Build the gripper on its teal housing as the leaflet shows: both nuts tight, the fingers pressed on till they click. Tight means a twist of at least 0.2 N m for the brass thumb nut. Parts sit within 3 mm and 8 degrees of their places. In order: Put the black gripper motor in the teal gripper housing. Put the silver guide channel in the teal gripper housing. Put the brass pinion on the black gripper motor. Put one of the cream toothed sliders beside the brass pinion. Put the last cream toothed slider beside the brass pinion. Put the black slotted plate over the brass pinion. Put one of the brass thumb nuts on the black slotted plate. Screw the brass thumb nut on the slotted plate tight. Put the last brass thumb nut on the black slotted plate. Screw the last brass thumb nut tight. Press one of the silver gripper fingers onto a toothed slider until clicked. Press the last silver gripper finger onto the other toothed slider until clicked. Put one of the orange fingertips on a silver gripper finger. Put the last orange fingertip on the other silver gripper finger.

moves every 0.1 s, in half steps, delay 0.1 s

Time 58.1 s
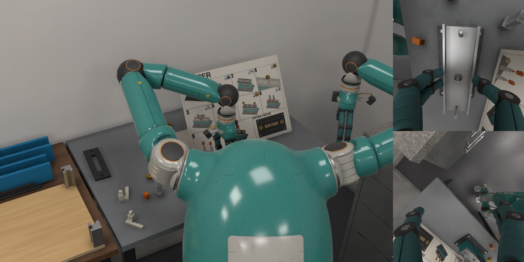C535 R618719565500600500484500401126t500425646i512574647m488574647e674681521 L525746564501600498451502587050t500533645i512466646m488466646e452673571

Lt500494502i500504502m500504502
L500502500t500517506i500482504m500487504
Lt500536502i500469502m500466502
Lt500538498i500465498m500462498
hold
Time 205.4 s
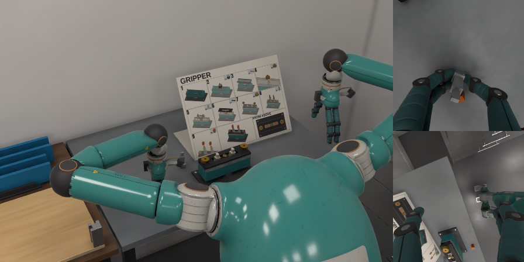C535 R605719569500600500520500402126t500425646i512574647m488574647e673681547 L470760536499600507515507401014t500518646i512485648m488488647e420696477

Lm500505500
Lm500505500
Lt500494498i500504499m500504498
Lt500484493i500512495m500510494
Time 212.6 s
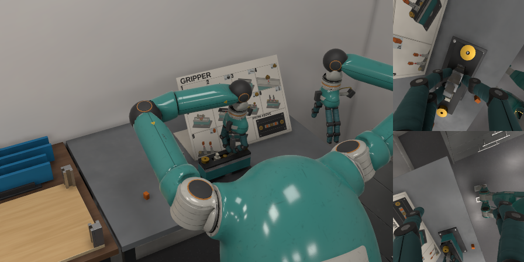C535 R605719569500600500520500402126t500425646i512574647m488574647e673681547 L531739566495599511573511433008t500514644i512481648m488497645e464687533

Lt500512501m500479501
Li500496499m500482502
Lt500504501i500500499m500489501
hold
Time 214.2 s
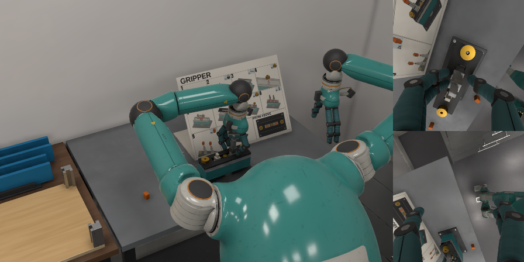C535 R605719569500600500520499402126t500425646i512574647m488574647e673681547 L531739566495599510573510433032t500525645i512476647m488476646e464687533

L476446485498472500500
L453442473498446500500i500499500e473456471
L425466476498428498500
L402498492496418498500
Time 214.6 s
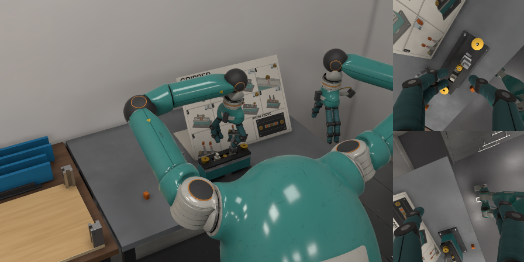C535 R605719569500600500520500402126t500425646i512574647m488574647e673681547 L524727562493599509589510455038t500528645i512473647m488474646e461680529

L394514516494414498500
L395516536496412498500
L401526542498414498500
L411540542498422498500e470518479
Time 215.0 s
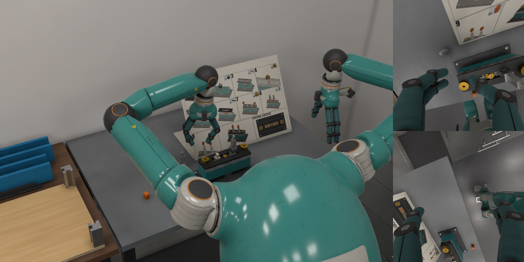C535 R605719569500600499520499402126t500425646i512574647m488574647e673680547 L501730566493600500598507519038t500528645i512473647m488474646e449681521

L437552531498454500500e478520486
L464554517500484500500
L486538508
L496520502
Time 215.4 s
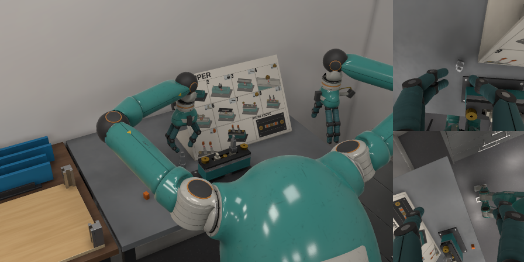C535 R605719569500600500520500402126t500425646i512574647m488574647e673681547 L489741572495600497588506547038t500528645i512473647m488474646e444686518

hold
hold
hold
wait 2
L502514502
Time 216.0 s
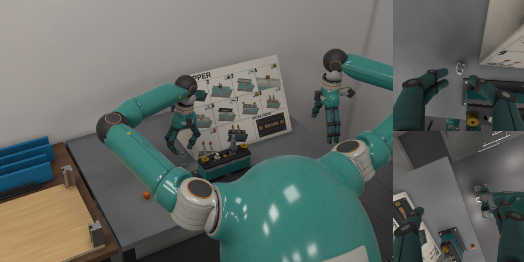C535 R605719569500600500520500402126t500425646i512574647m488574647e673681547 L489743572494600497588506546038t500528645i512473647m488474646e443687518

L502532502500498500500
L502550500
L502560500500498500500
L500560500
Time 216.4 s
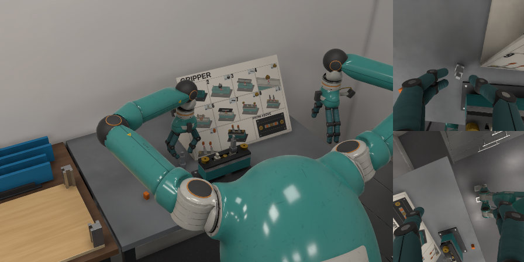C535 R605719569500600500520499402126t500425646i512574647m488574647e673681547 L489749572494600497588506547038t500528645i512473647m488474646e443690518

L500550500
L500530500
L500516500
hold
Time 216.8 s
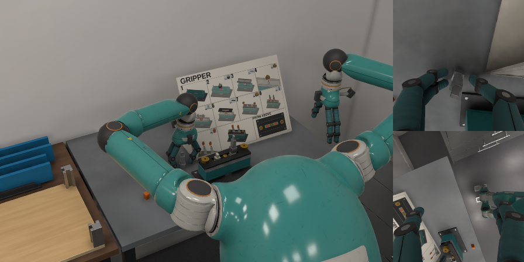C535 R605719569500600499520499402126t500425646i512574647m488574647e673681547 L489759572494600497588507548038t500528645i512473647m488474646e443696519

hold
hold
L498500500t500495500i500505500m500504500
hold
L498500502t500495500i500505500m500504500
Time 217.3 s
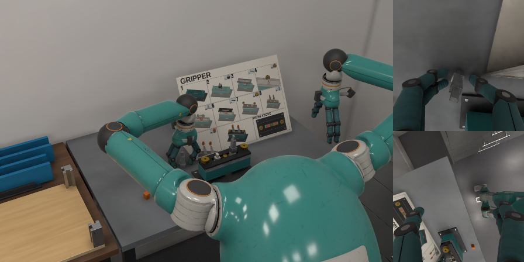C535 R605719569500600500520500402126t500425646i512574647m488574647e673681547 L489760572494600497588506548037t500527645i512474647m488474646e443696519

Lt500495500i500505500m500504500
L500500500t500495500i500505500m500504500
Lt500495500i500505500m500504500
Lt500495500i500505500m500504500
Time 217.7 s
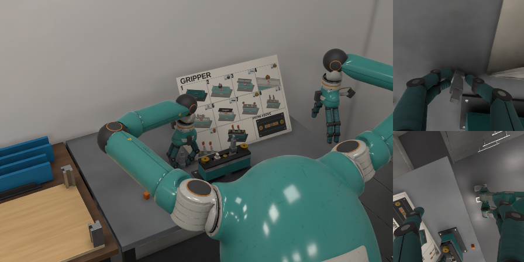C535 R605719569500600500520499402126t500425646i512574647m488574647e673681547 L489760573494600497588506548024t500521645i512480647m488479646e443696519

Lt500495500i500505500m500504500
Lt500495500i500505500m500504500
Lt500501500i500501500m500504500
Lm500504500
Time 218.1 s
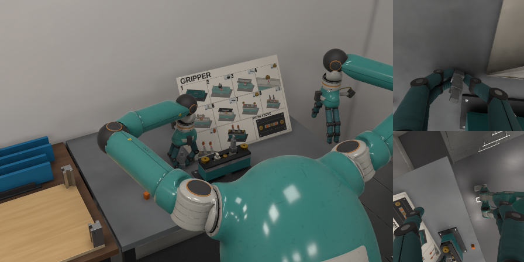C535 R605719569500600500520500402126t500425646i512574647m488574647e673681547 L489760573494600497588506548016t500516646i512484647m488483646e443696519

Lt500501499i500500499m500505500
Lm500505500
Lt500499500m500505500
Lm500505500
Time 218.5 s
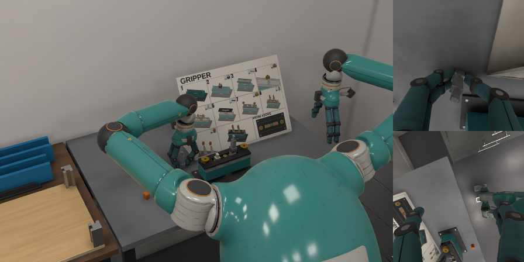C535 R605719569500600500520499402126t500425646i512574647m488574647e673681547 L489760573494600497588506548016t500518645i512484647m488487647e443696519

Lt500500501m500505500
Lm500506500
Lt500498499m500501499
Lt500489496i500507498m500506497
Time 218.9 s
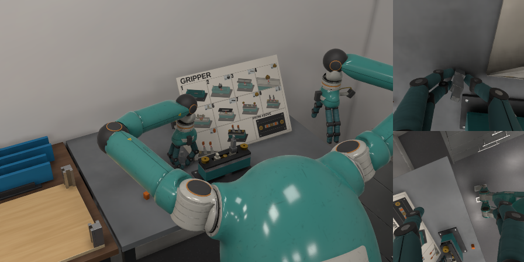C535 R605719569500600500520500402126t500425646i512574647m488574647e673681547 L489760573494600497588506548013t500518646i512484646m488492647e443696519

Lt500485494i500511497m500509495
Lt500485494i500512496m500510496
Lt500485494i500515495m500510496
Lt500483492i500518493m500509496
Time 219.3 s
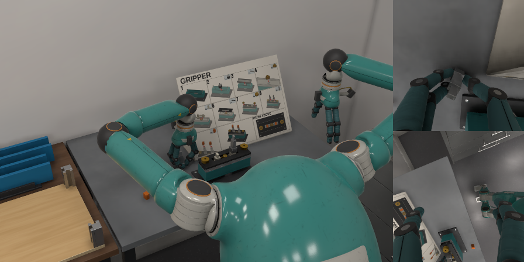C535 R605719569500600500520499402126t500425646i512574647m488574647e673681547 L489760573494600497588506548007t500514645i512484647m488496645e443696519

hold
Lt500483492i500519492
hold
hold
L502482502500504500500
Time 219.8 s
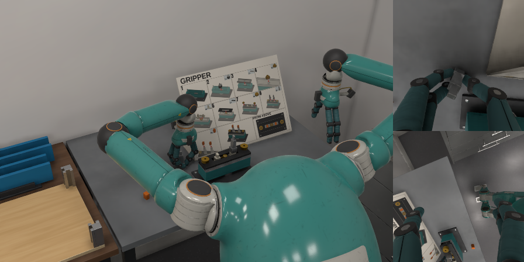C535 R605719569500600500520499402126t500425646i512574647m488574647e673681547 L489760573494600497588506548005t500513645i512484647m488498644e443696519

L506460504500512500500
L518434514500542502500
L536416517502572504500e530454517
L560414497502588504500
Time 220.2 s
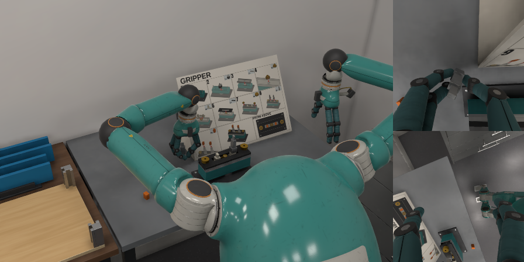C535 R605719569500600500520499402126t500425646i512574647m488574647e673681547 L491749575493600499596507527005t500513645i512484647m488498644e444692520

L577426470502594502500t500482491i500520491
L581442448502594502500t500479490i500522490m500510496
L579456438504588502500t500477488i500524489m500511495
L569476442502566500500t500476487i500525488m500512494
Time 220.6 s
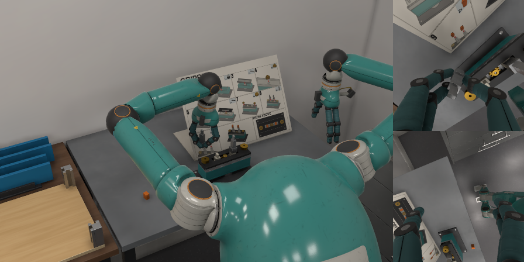C535 R605719569500600499520499402126t500425646i512574647m488574647e673681547 L508734567492599507591510459005t500513645i512484646m488498644e450684523

L553494455500540500500i500526488
L531504475500518500500
L512508490
L502508498
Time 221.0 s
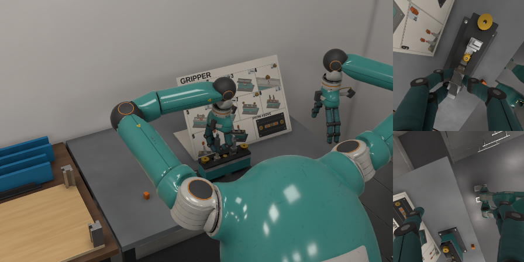C535 R605719569500600499520499402126t500425646i512574647m488574647e673681547 L518733559494599510577511437004t500513644i512484646m488500644e453682524

L500504500i500526487m500510495
hold
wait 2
L500502500
L500506498500502498500
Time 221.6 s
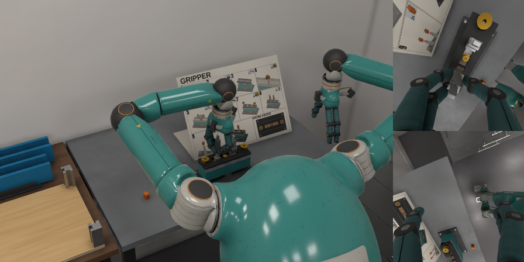C535 R605719569500600500520500402126t500425646i512574647m488574647e673681547 L518734559494599510577511437004t500513644i512484646m488500644e453683525

L500508498i500527487m500509496
L500510500502500498500
L500510500
L500510500
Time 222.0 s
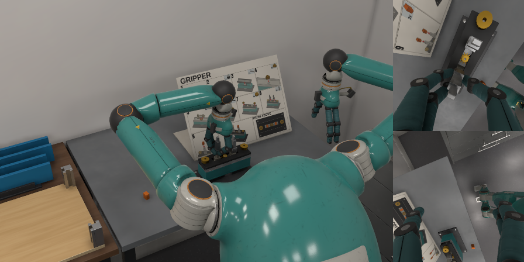C535 R605719569500600500520500402126t500425646i512574647m488574647e673681547 L518736559496599511577510437004t500513644i512484646m488499645e452684524

L500510500e500500500
L500512500e500500500
L500510500e498504500
L500510500e498504500
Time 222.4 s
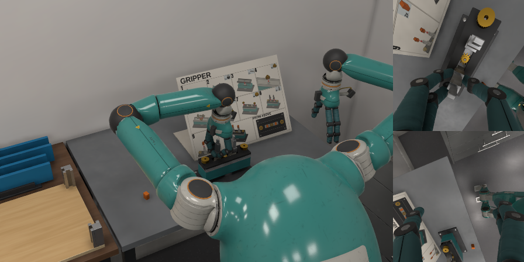C535 R605719569500600500520499402126t500425646i512574647m488574647e673680547 L518738559496599511577510437004t500513644i512484646m488500645e452685524

L500508500
hold
hold
L500510500i500528486m500508496
L500514500
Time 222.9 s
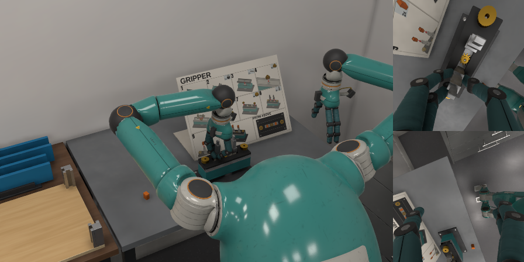C535 R605719569500600500520500402126t500425646i512574647m488574647e673680547 L518739559496599511577510437004t500513644i512484646m488500645e452685524

L498518500
L498522500
L498522500
Li500523491m500514492
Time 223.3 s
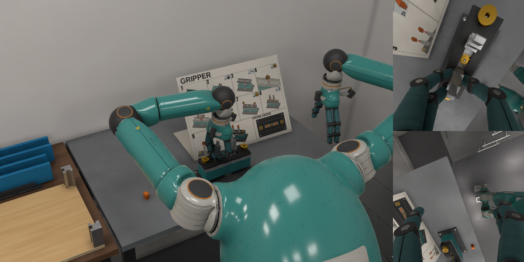C535 R605719569500600500520500402126t500425646i512574647m488574647e673680547 L518740559496599512577511437003t500512644i512484646m488500644e451686524

L498516500
L498512500
L496506500
L494500498
L496496498
L498494500
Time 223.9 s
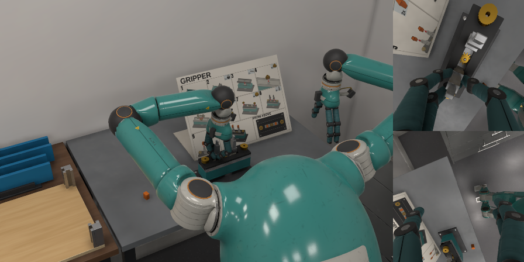C535 R605719569500600499520499402126t500425646i512574647m488574647e673680547 L517740558496599511577510437003t500511644i512483647m488501644e451685524

L500494500t500482491i500520492m500508495
Li500521492
Lt500479489i500523490m500509494
Lt500477487i500525489m500511493
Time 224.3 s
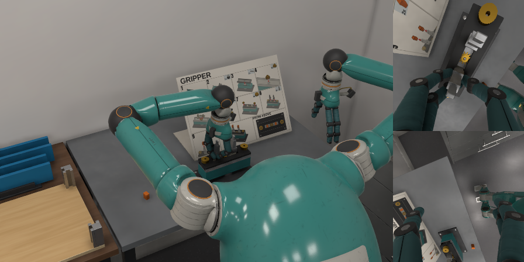C535 R605719569500600500520500402126t500425646i512574647m488574647e673680547 L517739558496599511577510437003t500512644i512483647m488501644e451685524

L500500500
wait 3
L500500500
hold
hold
Lm500510495
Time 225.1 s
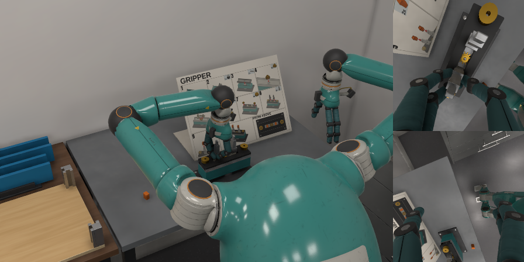C535 R605719569500600500520499402126t500425646i512574647m488574647e673680547 L517739558496599511577510437002t500511644i512483647m488501643e451685524

Lt500478489i500524490m500509495
L500498500t500489495i500512496m500505498
L500496500t500501500i500500501m500500499
Lt500502500i500499500m500498500
L500496500t500503500i500497500m500497500
Lt500503500i500496499m500496500
Lt500509500i500492499m500484501
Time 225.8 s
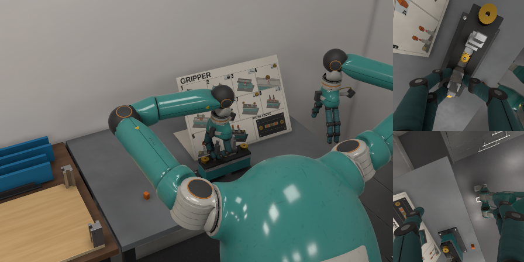C535 R605719569500600500520499402126t500425646i512574647m488574647e673680547 L517739558496599511577510437007t500514644i512481648m488499644e451685524

Lt500510501m500480502
Lt500507501i500497500m500482503
Lt500504501i500501500m500488502
Li500502500
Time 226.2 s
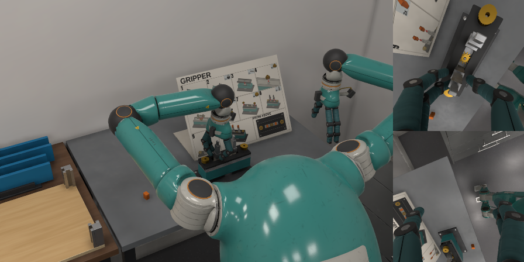C535 R605719569500600500520499402126t500425646i512574647m488574647e673680547 L517739558496599511577510437028t500523645i512474647m488482645e451685524

hold
hold
Lm500499500
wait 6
L498482500
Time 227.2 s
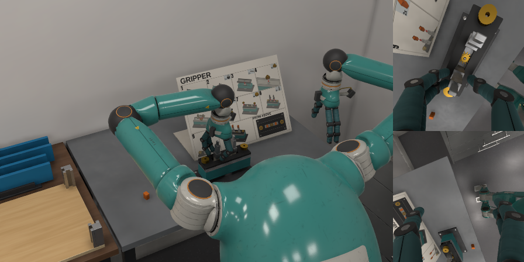C535 R605719569500600500520499402126t500425646i512574647m488574647e673680547 L517739558496599511577510437032t500525645i512476647m488476647e451685524

L490462496500494500500
L462454483498466500500
L433460471498436500500
L411484460498414500500
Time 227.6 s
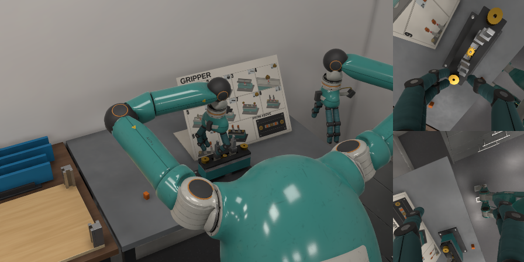C535 R605719569500600499520499402126t500425646i512574647m488574647e673680547 L512731556494599509587510451032t500525645i512476647m488476647e449682521

L399508456496404500500e438492427
L397522454496400498500e438496417
L397526454498400498500
L397526454498400498500
